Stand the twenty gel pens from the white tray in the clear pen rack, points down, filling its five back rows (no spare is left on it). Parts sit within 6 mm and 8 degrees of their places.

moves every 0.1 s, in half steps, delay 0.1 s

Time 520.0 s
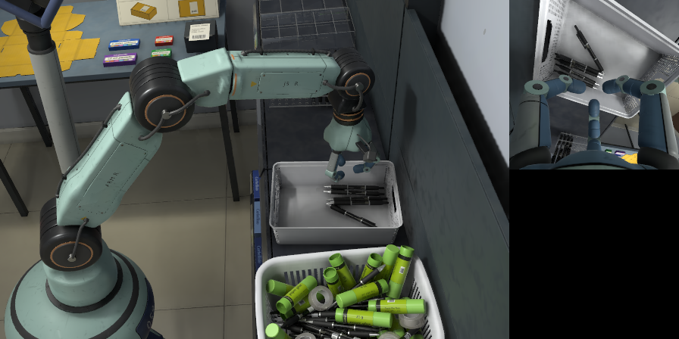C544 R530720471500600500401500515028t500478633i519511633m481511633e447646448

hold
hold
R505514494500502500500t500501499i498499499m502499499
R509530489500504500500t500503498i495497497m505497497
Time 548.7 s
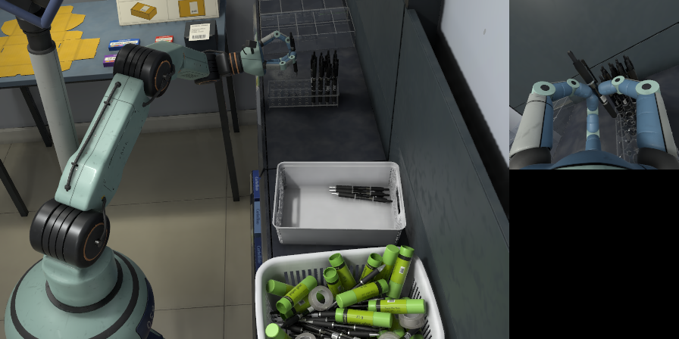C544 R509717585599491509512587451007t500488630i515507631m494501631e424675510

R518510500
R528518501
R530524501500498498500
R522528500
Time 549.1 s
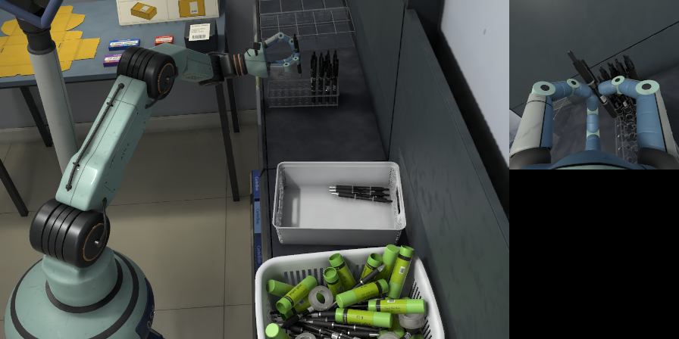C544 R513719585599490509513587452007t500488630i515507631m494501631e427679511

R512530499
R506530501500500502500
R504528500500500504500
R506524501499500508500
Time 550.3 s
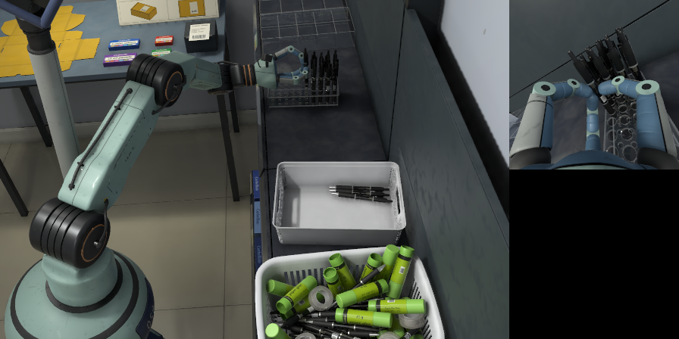C544 R517730585600498510507587451006t500489630i515507632m494501631e429683512

R500500500t500500499i494498497m503501498
Rt500495501i499501499m495506500
Rt500491503i502503501m489509502
Rt500491503i503503501m489510502
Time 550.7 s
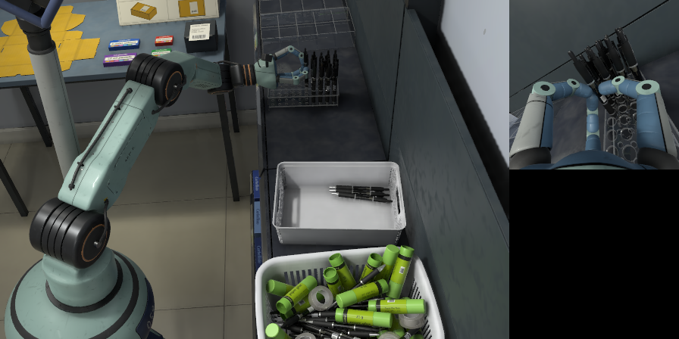C544 R517730585600498510507587451010t500486630i515508632m491503631e429682512

Rm490508502
Rt500498500m493506501
Rm495504500
hold
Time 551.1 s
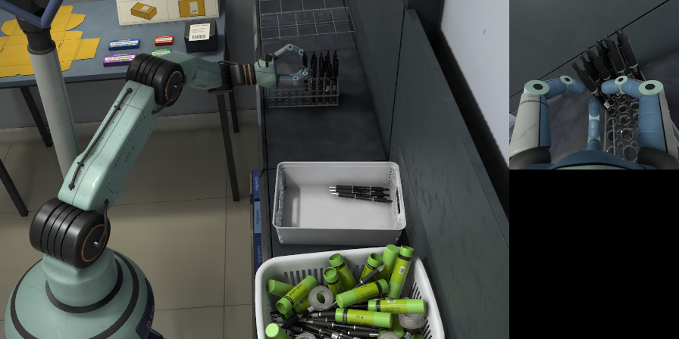C544 R517730585600498510507587451027t500479633i518510633m480512633e429683512

R500500500m499501500
hold
R500498500m501499500
Rm502498500
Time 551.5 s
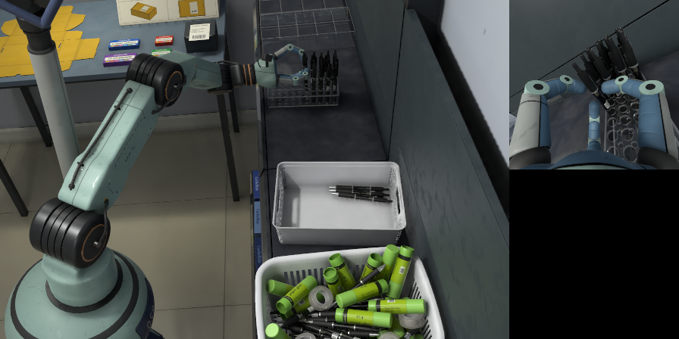C544 R517730585600498510507587451028t500479632i518510633m479513633e429682512

R500498500m503498500
Rm503498500
hold
hold
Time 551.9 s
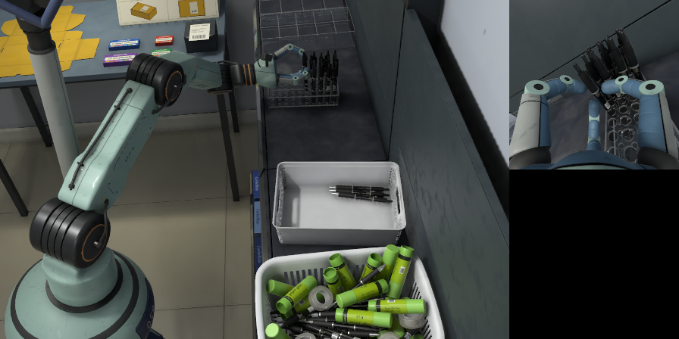C544 R517729585599497510507587451026t500479632i518510633m482511633e429682512

R496498500
R488498499
R477496493502502502500
R471492485504506504500
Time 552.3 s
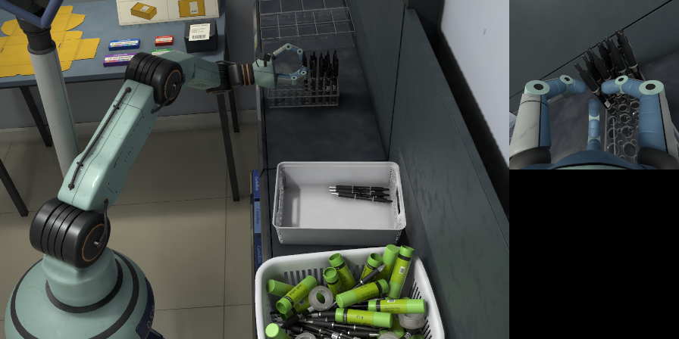C544 R514729584600498509506587452025t500479632i518510633m482511633e427681512

R476482465509516509500
R488472440518526516500
R509466412529540525500
R528466390537550534500
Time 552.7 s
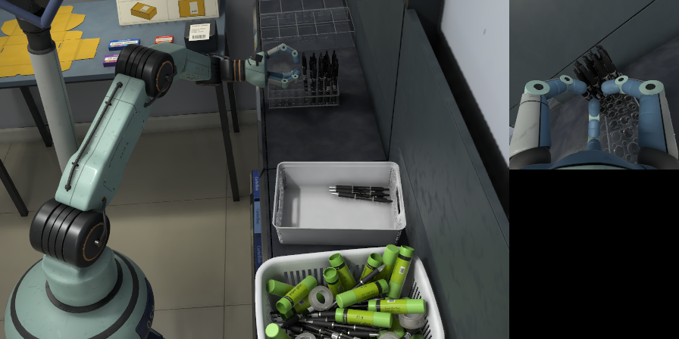C544 R512724572599509492488593464025t500479632i518510633m482511633e425672508

R537468379544558539500
R539470375550562540500
R542474374552564540500
R542478374554564540500
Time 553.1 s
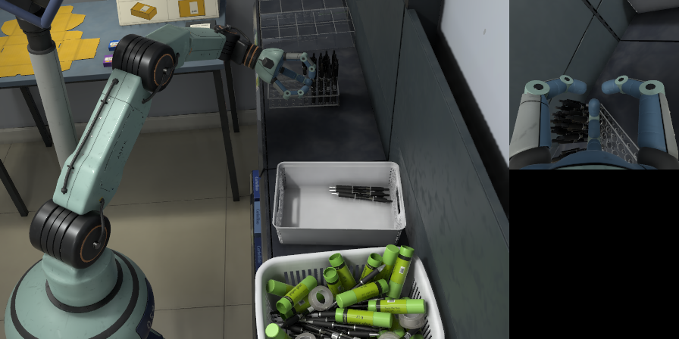C544 R519719544581545461456589511025t500479632i518510633m482511633e430661497

R544484374554564538500
R543488376555564536500
R542492374557564534500
R540496373557564532500
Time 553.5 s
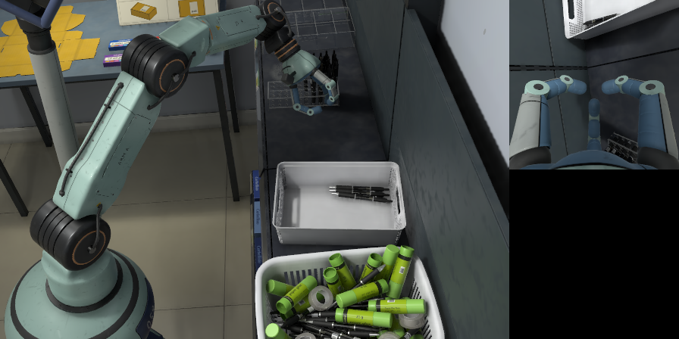C544 R526718517544580458454560566025t500479632i518510633m482511633e440654481

R540500369557566532500
R540506371555564532500
R536506385551558528500
R530504405544550521500
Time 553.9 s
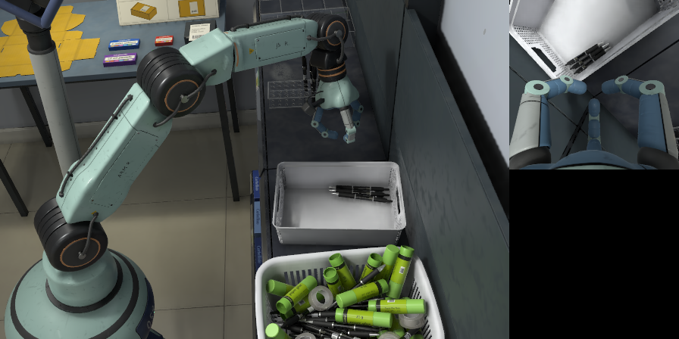C544 R533719491509598484485518597025t500479632i518510633m482511633e450653462

R522504430531536513500
R513504455519522508500
R506502481510510505500
hold
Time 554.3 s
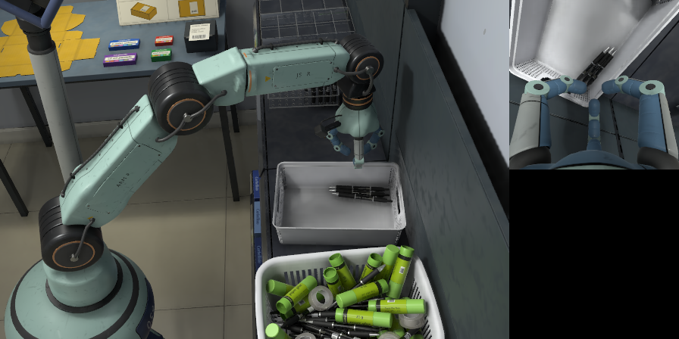C544 R536719481500600500504500600025t500479632i518510633m482511633e454653454

R500500500500500500500
hold
Rt500494500i505503500m495503500
Rt500487503i515509507m485509507
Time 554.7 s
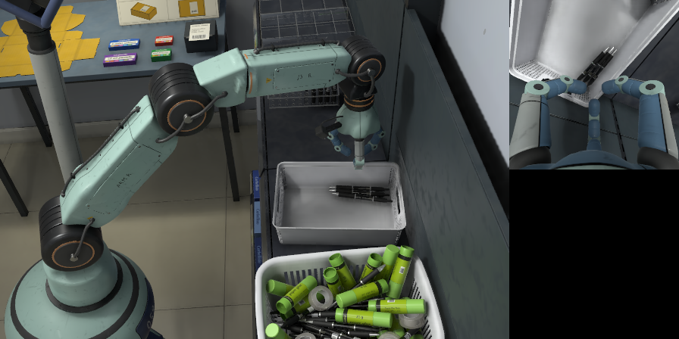C544 R536719480500600500504500600027t500478633i519511633m482511633e454653454

Rt500480511i521512512m479512512
Rt500466514i532518513m468518513
Rt500464510i530517508m470517508
Rt500460504i531518503m469518503
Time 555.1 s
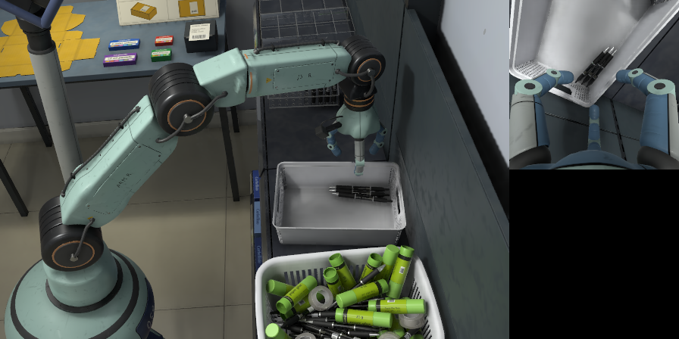C544 R536719481500600500504500600097t500444647i549528647m451528647e454653454

Ri522513500m478513500
hold
hold
R503506490500500502500t500505500i496498500m504498500
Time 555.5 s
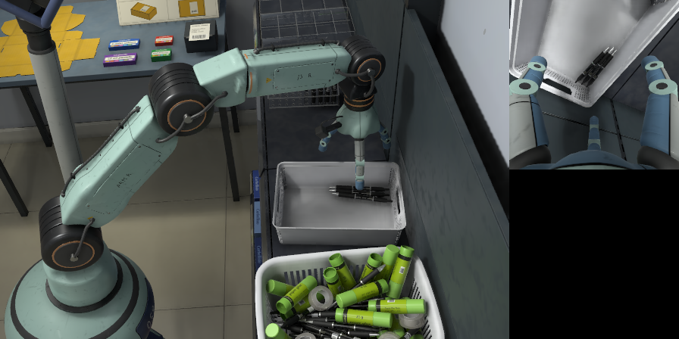C544 R536719481500600500504500600142t500418647i571541647m429541647e454653454

R506512481t500510500
R510518467498500504500t500507500
R510520459495500506500i497498499m503498499
R510518463497500506500t500501499i497498499m503498499
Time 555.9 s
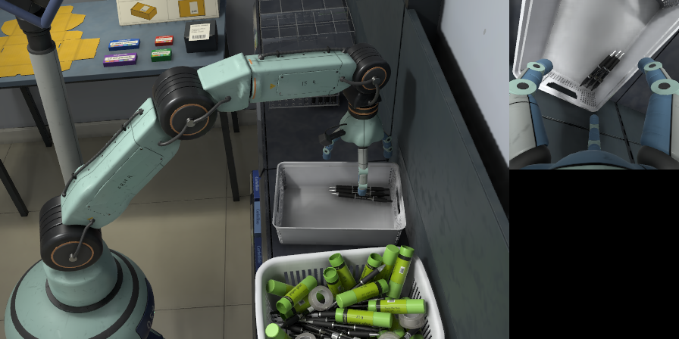C544 R538722474497600498504502600134t500427647i566538647m434538647e456655452

R509514475498500504500i497498500m503498500
R503516486t500499500
R500522496t500504502i492496502m508495502
R500536500t500501501i497498501m503498501
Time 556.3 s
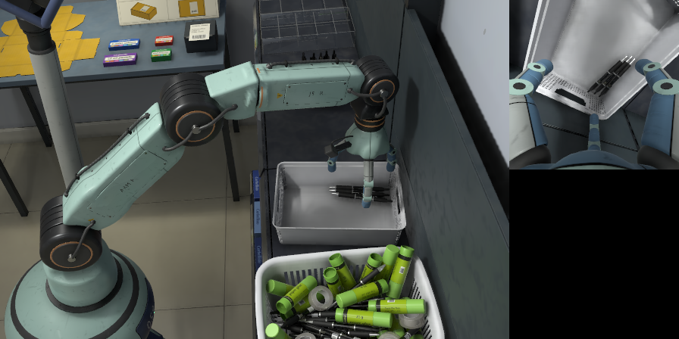C544 R539726470495600497504503600128t500427647i562536647m438536647e458657451

R500552500t500506501i492495501m508495501
R500560500t500499499i503502499m497502499
R500562500m496502499
R500556500
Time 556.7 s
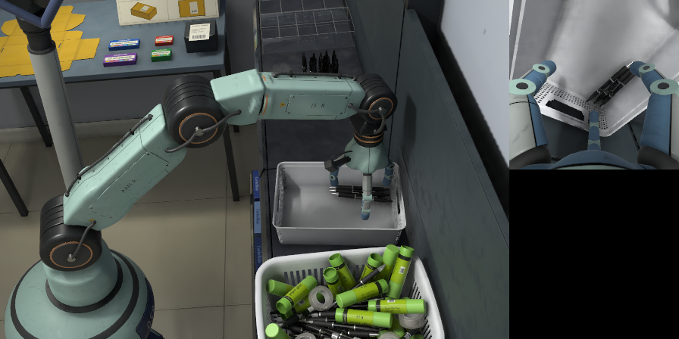C544 R539739470495600497504503600123t500429647i560535648m440535647e460659451

R498546500
R498532500
R496520500500502500500
R490510499500506500500
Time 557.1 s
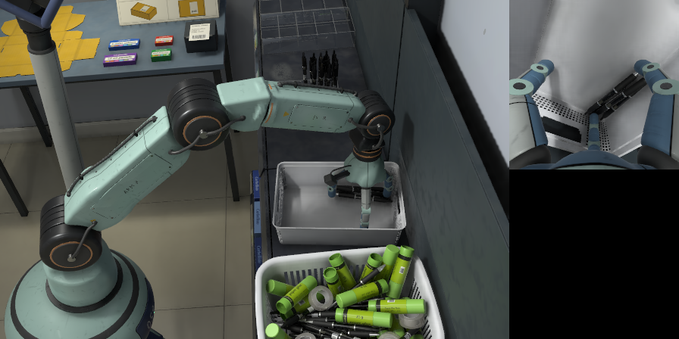C544 R539746470496600497504503600128t500428647i562536647m436537646e461660451

R484506500500510500500
R478504500500516502500m504498501
R470504501500520502500
R464502502500524502500m506497502
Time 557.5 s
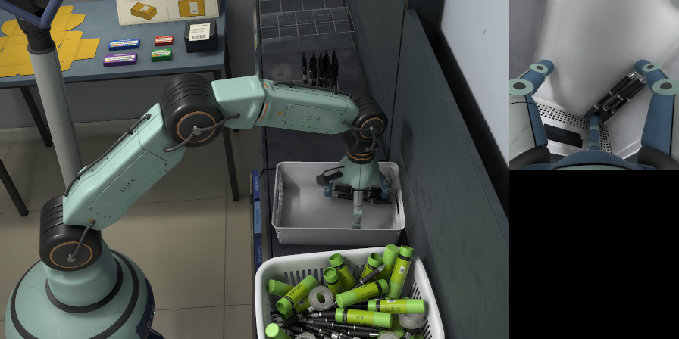C544 R534746470497600499515502599130t500428647i562536647m434538645e457656450

R459502504500528502500m507497502
R459502504500528504500m507496502
R459502504500526504500m507496502
R460504500500522504500m507496502
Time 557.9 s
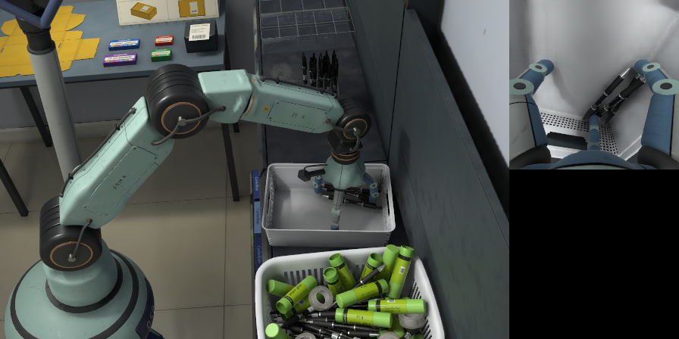C544 R526746471496600500535502594129t500428647i562536647m436537646e451650450

R460504494500518504500m507496502
R467502490500512504500m507495502
R473498489m507495502
R485488492500502502500m499500500
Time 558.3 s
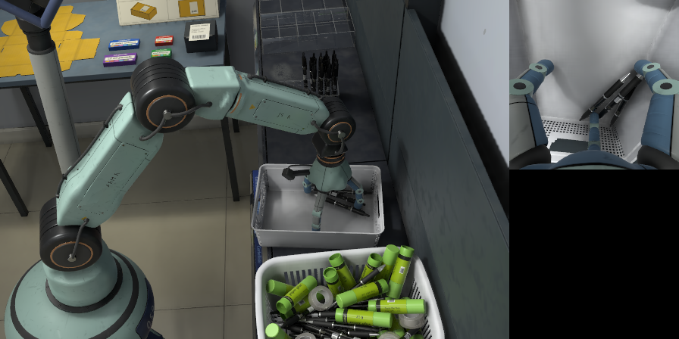C544 R519746470496600500543502590124t500428647i562536647m442534648e447646448

R494484495m496502499
R500484498
R500486500
hold
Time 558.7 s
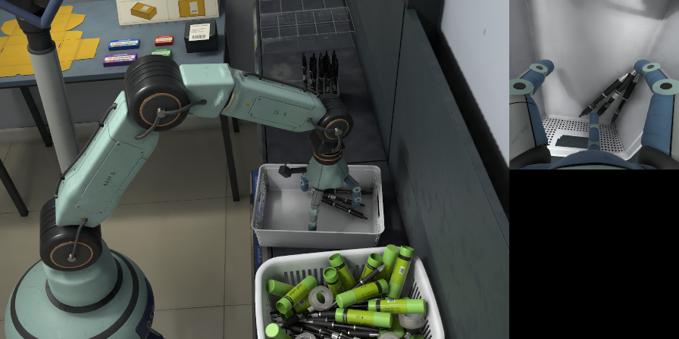C544 R518743469495600500544502590127t500428647i562536647m439535647e445644448

hold
R500500500
hold
Rt500507500i496497500m505497500
R500498500t500513500i491494500m510494500
R500496500i491494500m510494500
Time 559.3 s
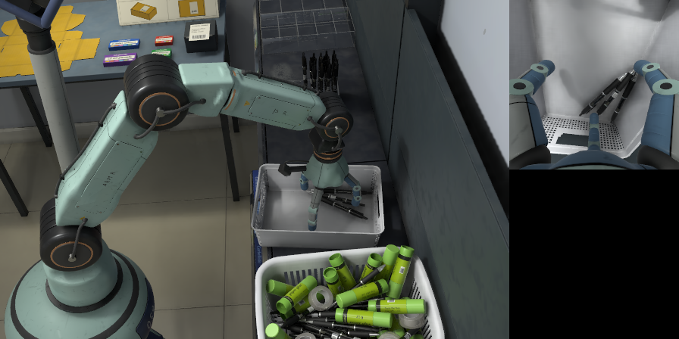C544 R518743469495600500543502590117t500434647i558534647m442533647e445644448

R500492500t500508500i491495500m510494500
R500488500i491495500m510494500
R500480500t500503500i490495500m510494500
R500472500t500505500i490495500m510494500
